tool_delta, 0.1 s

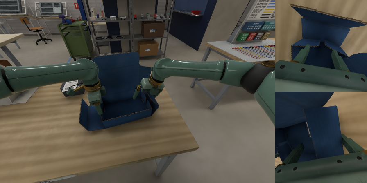R 39 414 411, -34 93 11, 91 30 28, 110. L -189 412 340, 1 100 -3, -28 3 96, 65. Base. Head -11 42. Camera 1347, 0 67 74, 100 0 0

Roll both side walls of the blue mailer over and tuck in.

R507481494513511502499 L500500505501500500501 B500500500 E500500
